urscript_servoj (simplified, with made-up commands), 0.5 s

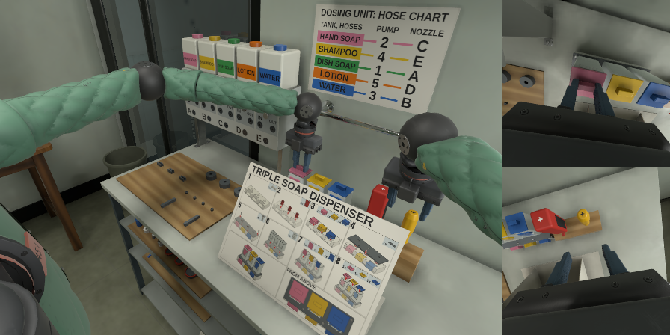R joints 91 65 -87 114 -103 80 -131, 766 -370 259, 33 1 -94, 1 -100 -1, 57. L joints 93 21 -98 80 93 -83 59, 885 -11 167, 0 0 -100, 0 -100 0, 29. Torso joints 612. Base. Camera 163 -458 669, 62 58 -52, 68 -73 0
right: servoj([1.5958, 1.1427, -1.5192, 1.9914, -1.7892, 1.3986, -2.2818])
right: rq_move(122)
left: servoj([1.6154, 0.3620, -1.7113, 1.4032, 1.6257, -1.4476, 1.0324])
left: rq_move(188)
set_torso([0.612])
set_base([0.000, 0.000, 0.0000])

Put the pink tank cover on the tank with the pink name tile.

left: servoj([1.6082, 0.3614, -1.7128, 1.4022, 1.6202, -1.4432, 1.0354])
left: rq_move(211)
set_base([0.000, 0.000, 0.0002])
